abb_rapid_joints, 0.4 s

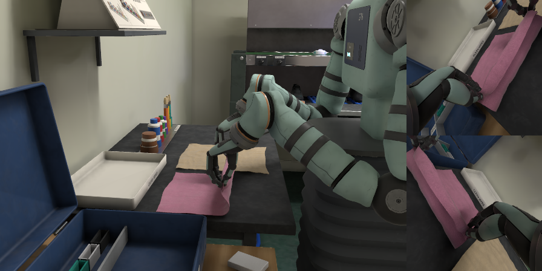R joints 7 13 -31 123 35 -103 53, 367 -85 82, 0 0 -100, 95 30 0, 0, tips 12 34 105, 18 45 105, 3 45 105. L joints 3 16 -21 126 41 -100 42, 368 138 83, 0 0 -100, -95 32 0, 0, tips 14 -35 104, 19 -45 105, 2 -40 104. Torso joints 363. Base. Camera 311 948 413, 12 -96 -26, -99 -12 0
T_ROB_R: MoveAbsJ [7.4,13.1,-31.0,122.9,34.6,-103.1,52.8], vmax, fine, tool0;
T_ROB_R: g_MoveTo 0.0;
T_ROB_R: Set_thumb [12.2,34.1,104.5];
T_ROB_R: Set_index [18.0,44.6,105.0];
T_ROB_R: Set_middle [2.7,45.2,105.0];
T_ROB_L: MoveAbsJ [2.7,15.5,-21.5,125.8,40.5,-100.5,42.3], vmax, fine, tool0;
T_ROB_L: g_MoveTo 0.0;
T_ROB_L: Set_thumb [13.7,-35.2,103.8];
T_ROB_L: Set_index [19.0,-45.5,105.1];
T_ROB_L: Set_middle [2.3,-39.7,104.2];
Set_torso [362.8];
Set_base [0.0,0.0,0.0];

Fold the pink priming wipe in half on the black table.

T_ROB_R: MoveAbsJ [17.5,14.1,-28.6,107.6,36.2,-93.5,48.8], vmax, fine, tool0;
T_ROB_R: Set_thumb [14.4,53.8,96.1];
T_ROB_R: Set_index [16.8,33.8,100.2];
T_ROB_R: Set_middle [3.4,39.2,102.2];
T_ROB_L: MoveAbsJ [12.6,15.5,-19.7,110.3,40.6,-92.2,37.7], vmax, fine, tool0;
T_ROB_L: Set_thumb [15.1,-52.6,95.9];
T_ROB_L: Set_index [17.0,-34.2,100.0];
T_ROB_L: Set_middle [3.5,-35.3,101.9];
Set_base [0.1,0.2,0.0];
